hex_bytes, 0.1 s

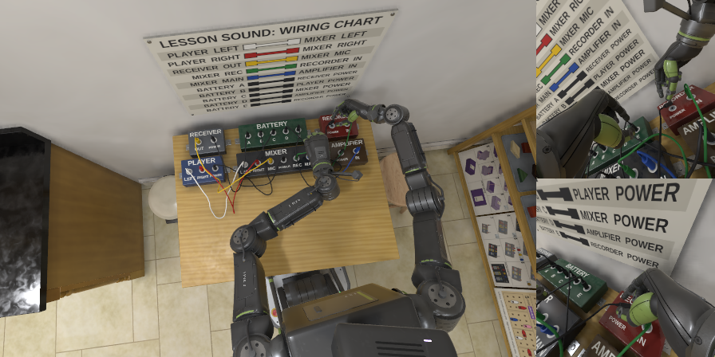R 256 1044 454, -58 78 -24, -38 0 92, 7, tips 15 31 125, 15 62 126, 6 44 74, -10 40 66, -21 39 59. L 169 993 349, -6 87 48, 11 49 -87, 6, tips 15 -32 124, 16 -62 125, 7 -43 75, -10 -40 66, -21 -39 60. Base. Camera 1965, 0 98 21, 100 0 0

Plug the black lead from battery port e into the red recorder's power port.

81A7FF7DC80F7C37E7ED48008008008008008008008008008008008008008008007F57EC8007FE80D81AEF7800800800800800800800800800800800800800800800800800800
